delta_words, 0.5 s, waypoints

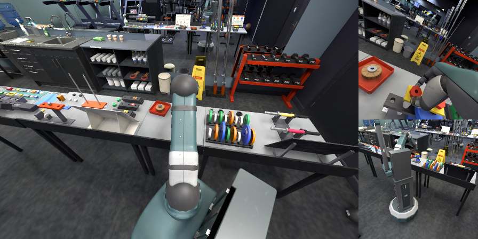R -3 661 810, -25 96 10, 36 0 93, 11, tips 10 29 124, 15 65 125, 7 45 62. Base. Head -52 46. Camera 1641, 0 72 69, 100 0 0

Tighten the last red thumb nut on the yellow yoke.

R right 3 down 2 near 3 tipaway 5 cw 13 tipleft 11 close 11t514529489i506470488m500500500 B500500500
